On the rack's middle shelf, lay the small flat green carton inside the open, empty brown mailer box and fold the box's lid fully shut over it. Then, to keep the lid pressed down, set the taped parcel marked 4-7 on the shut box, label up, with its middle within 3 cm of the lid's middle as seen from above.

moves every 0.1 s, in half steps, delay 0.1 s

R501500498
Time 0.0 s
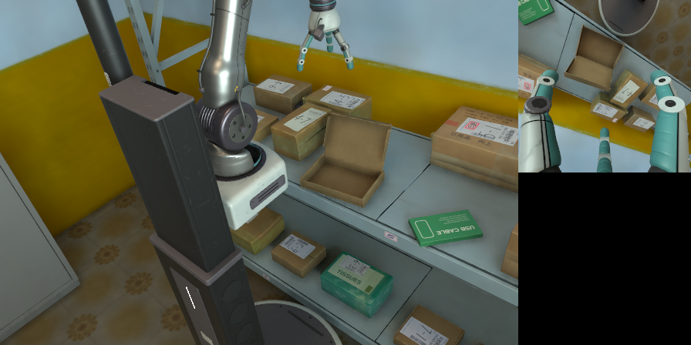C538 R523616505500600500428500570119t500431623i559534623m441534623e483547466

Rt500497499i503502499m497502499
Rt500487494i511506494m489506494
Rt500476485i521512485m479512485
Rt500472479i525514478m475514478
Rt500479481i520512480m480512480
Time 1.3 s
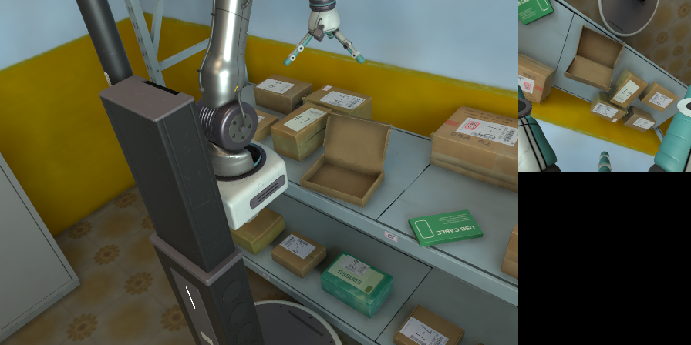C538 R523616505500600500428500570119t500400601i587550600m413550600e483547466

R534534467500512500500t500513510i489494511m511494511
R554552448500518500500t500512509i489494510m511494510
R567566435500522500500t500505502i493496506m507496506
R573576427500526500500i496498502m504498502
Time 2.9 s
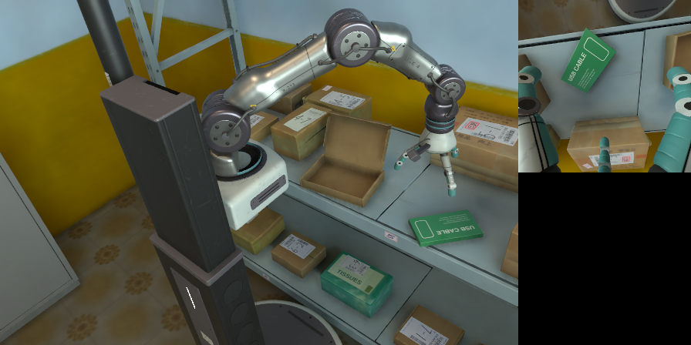C538 R579677451499600500488500599119t500418615i571541614m429541614e532587450

R528584472499510497500
R513570487
R505554496
R500530500
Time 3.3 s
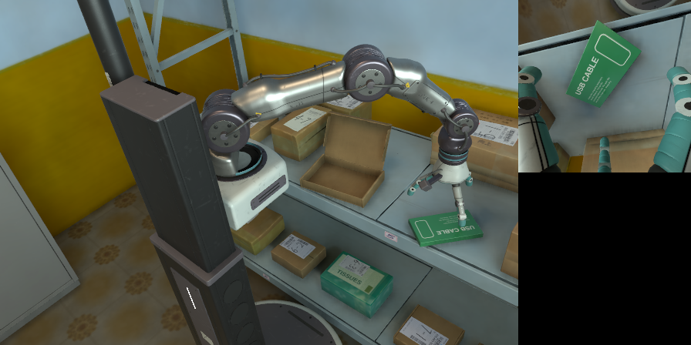C538 R583692448499600500492500600119t500418615i571541614m429541614e537601448

hold
hold
hold
hold
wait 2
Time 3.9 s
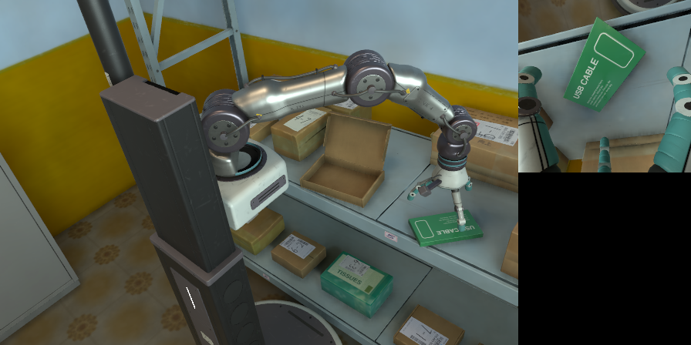C538 R583694448500600500492500600119t500418615i571541614m429541614e537602448

hold
R496516502t500505504i497498503m503498503
R494534506
R494546506t500505504
R497548505i497498503m503498503
R499542502t500504501i496498502m504498502
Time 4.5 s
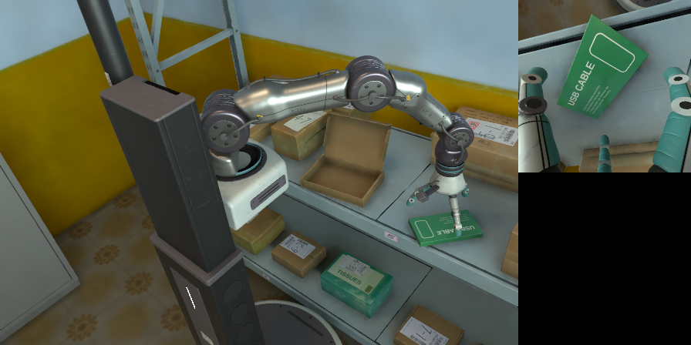C538 R582701449500600500492500600119t500423619i568539617m432539617e538609449

R498534499t500501500i498499502m502499502
R498520499
hold
hold
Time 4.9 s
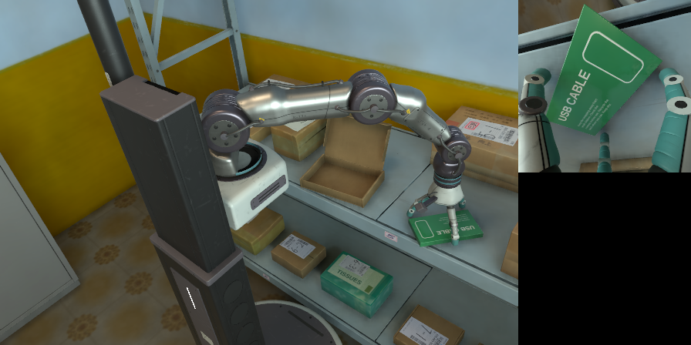C538 R582707449500600500492500600119t500424619i566538619m434538619e538613449

Rt500504502i494497503m506497503
Ri494497504m506497504
hold
Rt500502502i496498502m504498502
Rt500502501i494497501m506497501
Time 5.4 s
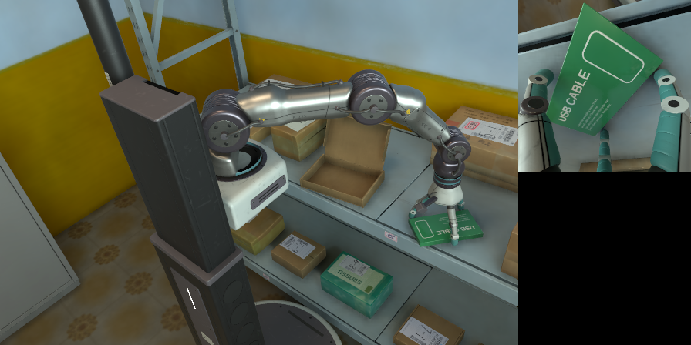C538 R582707449500600500492500600119t500428621i561535622m439535622e538613449

Rt500503502i494497501m506497501
Rt500505501
Rt500505501i496498500m504498500
Rt500505501
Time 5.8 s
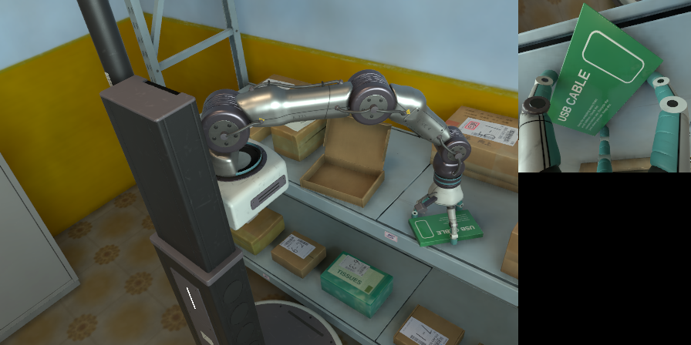C538 R582707449500600500492500600116t500433623i555532624m445532624e538613449

Rt500505500i497498499m503498499
Rt500500501i497498500m501499500
Rt500499500i496498500m499501500
Ri495497500
Rt500506501i496498501m506497501
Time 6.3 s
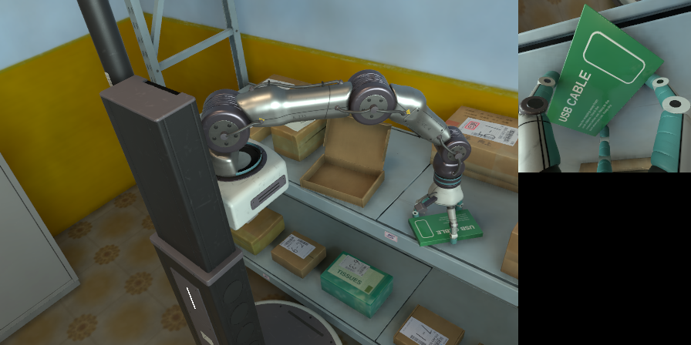C538 R582707449500600500492500600113t500433623i552530623m446531623e538613449

Rt500511502i493495502m512493502
Rt500515503i489493502m515491502
Ri488493502
Rt500512503i490493502m511493502
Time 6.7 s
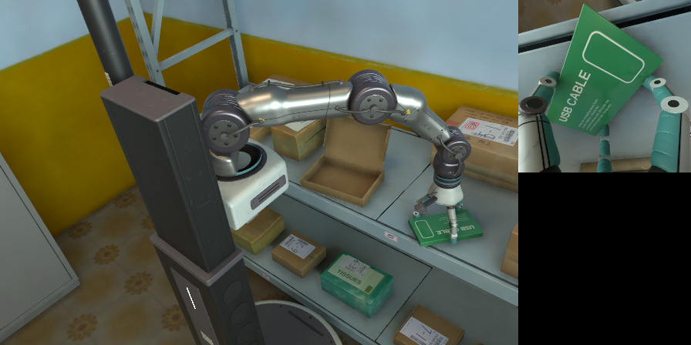C538 R582707449500600500492500600105t500435623i548528624m451528624e538613449

Rt500512502i491493501m510494501
Ri492494501m509494501
Ri493493501m508493501
R498496499i493493501m508493501
R498476499i493493501m508493501
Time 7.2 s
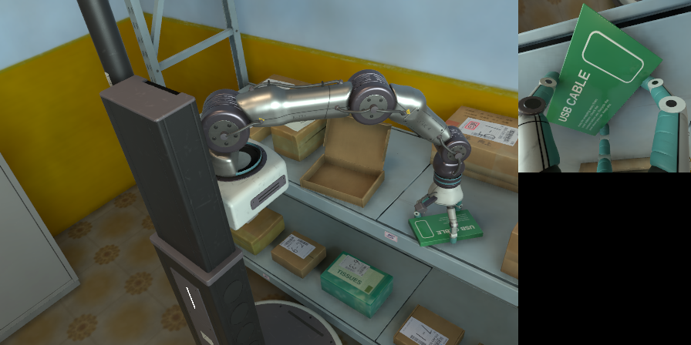C538 R582707449500600500492500600105t500435623i548528624m451528624e538613449

R497452501500502500500i493492501m507493501
R489434510500504500500t500513503i494492501m507492501
R477428523500508500500i494492501m507492501
R457438544500516500500i494491501m507492501
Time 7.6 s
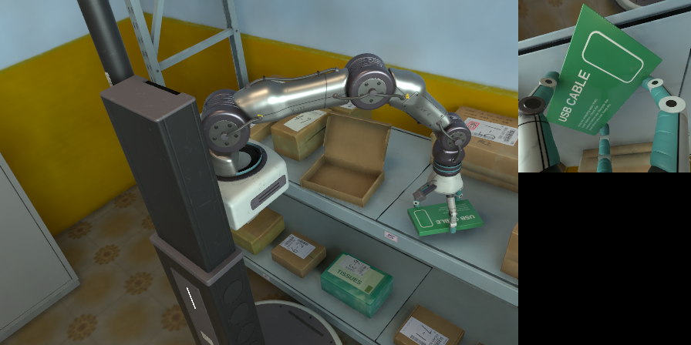C538 R580695451500600500496500600105t500434623i548528624m451528624e536600450

R440454562500522500500i494491501m506491501
R428476578500528500500i495491501m506491501
R418492586499532502500i495491501m506491501
R416498590501532503500i495491501m506491501
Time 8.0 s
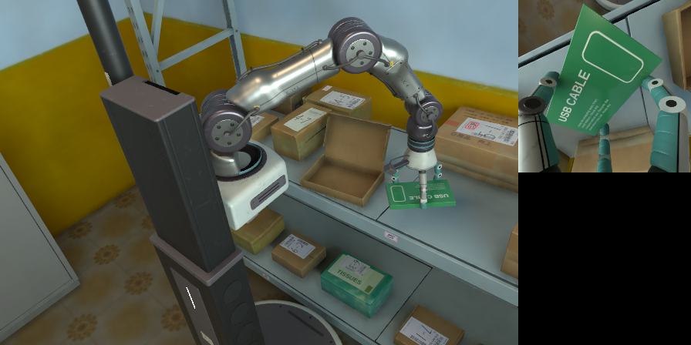C538 R566689466500600500515500599105t500434623i548528624m451528624e531586460

R416500590500532500500i496490501m505491501
R415500589500532500500i496490501m505491501
R415500589499532502500i496490501m505491501
R416500590499532502500i496490501m505491501
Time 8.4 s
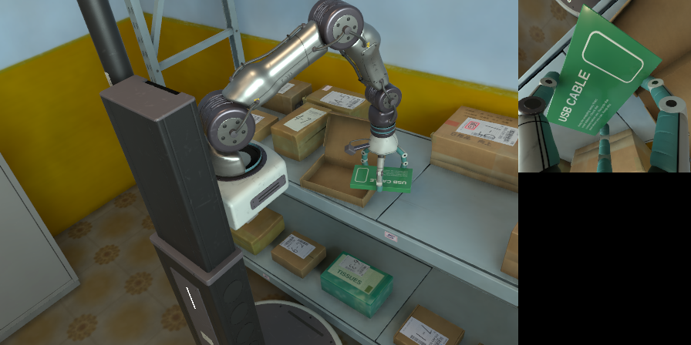C538 R548689485500600500538500593105t500435623i548528624m451528624e524581475

R418502586500532500500i496491501m504491501
R427506575500528500500i496491501m504490501
R443512561500522500500i496491501m504490501
R463522539500514500500t500514503i496491501m504490501
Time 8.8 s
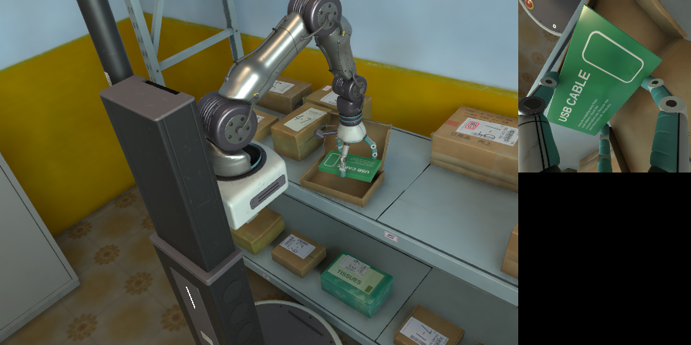C538 R533690501500600500556500583105t500435623i548528624m451528624e515580488

R479528520500508500500i496491501m504490501
R493518508i496491501m504490501
Ri496491501m504490501
R499500497i496491501m504490501
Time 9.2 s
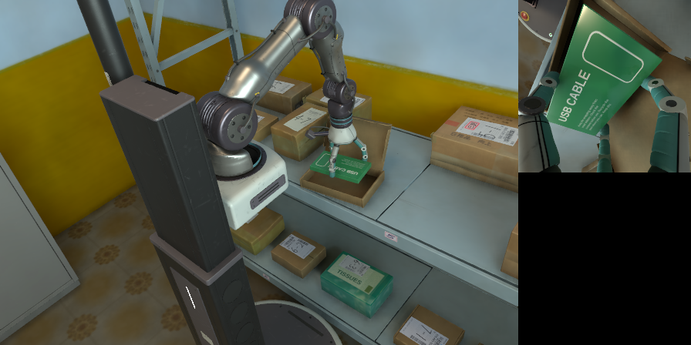C538 R530694504500600500559500581105t500435623i548528624m451528624e515583491

Ri496491501m504490501
R499502497i496491501m504490501
R503514495500502500500i496491501m504490501
R506530490500504500500i496491501m504490501
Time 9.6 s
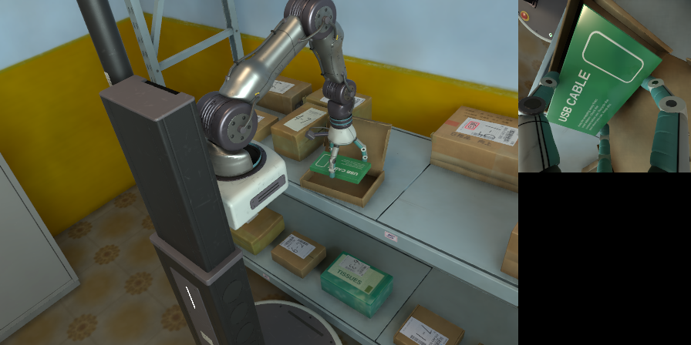C538 R530695504500600500559500581105t500435623i548528624m451528624e515584491

R505540491i496491501m504490501
R503542495i496491501m504490501
R499538497i496491501m504490501
R499532497t500511503i496494501m504494501
